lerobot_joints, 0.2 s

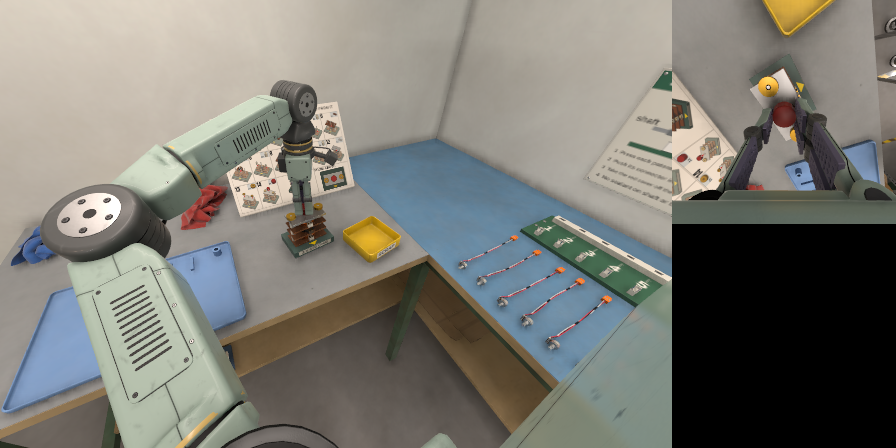R joints -18 106 81 84 74 100 49, 723 -245 932, 0 0 -100, -88 47 0, 27. Torso joints 580. Base. Camera 228 -44 1318, 65 -39 -65, -52 -86 0
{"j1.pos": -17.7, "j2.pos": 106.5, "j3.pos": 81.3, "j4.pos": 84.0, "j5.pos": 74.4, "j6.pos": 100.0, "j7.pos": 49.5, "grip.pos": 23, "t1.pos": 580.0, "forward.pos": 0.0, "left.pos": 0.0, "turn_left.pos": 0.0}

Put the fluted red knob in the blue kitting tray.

{"j1.pos": -17.7, "j2.pos": 106.6, "j3.pos": 81.2, "j4.pos": 83.8, "j5.pos": 74.3, "j6.pos": 100.1, "j7.pos": 49.5, "grip.pos": 0, "t1.pos": 580.0, "forward.pos": -0.1, "left.pos": 0.0, "turn_left.pos": 0.0}
